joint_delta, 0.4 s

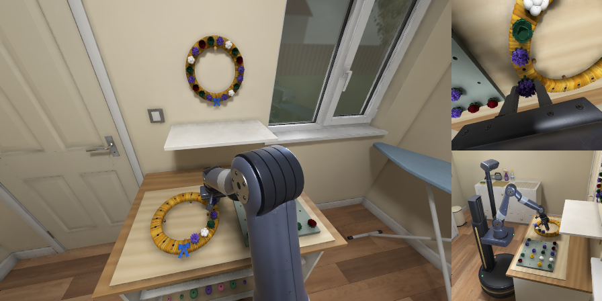R joints -14 30 92 -7 39 19, 549 108 111, 34 0 -94, -1 100 0, 35. Torso joints 420. Base. Head -10 30. Camera 30 138 691, 85 -15 -50, -17 -98 0

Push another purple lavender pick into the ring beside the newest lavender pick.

R499513506497481505491 B500500500
